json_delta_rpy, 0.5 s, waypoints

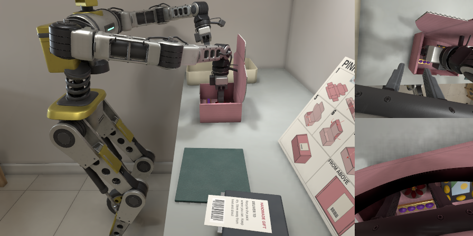R 518 55 797, 0 0 -100, -1 -100 0, 60. L 480 171 959, 19 -31 -93, -4 -95 31, 40. Base. Camera 424 -977 1230, -8 89 -44, 100 6 -6

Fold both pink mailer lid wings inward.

{"right": {"position": {"x": 0.0, "y": 0.0, "z": 40.0}, "rotation": {"roll": -0.1, "pitch": -0.1, "yaw": 0.4}, "grip": 0.57}, "left": {"position": {"x": 0.0, "y": -0.1, "z": 0.1}}, "base": {"forward": 0.7, "left": 0.0, "turn_left": 0.0}}
